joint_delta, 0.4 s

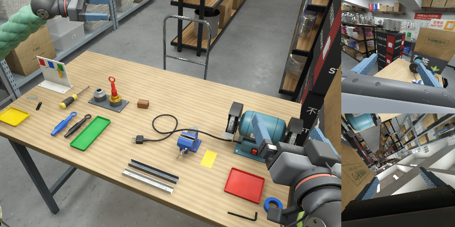R joints 47 30 0 110 -89 73 -3, 784 -258 485, 45 89 -7, -85 46 26, 110. L joints -6 72 36 129 -107 40 12, 654 498 476, 94 -34 -8, -35 -93 -10, 110. Torso joints 674. Camera 437 -477 833, 33 67 -66, 90 -44 0

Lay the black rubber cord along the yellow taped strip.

R502500500500500500501500 L532494459492502519476500 T498
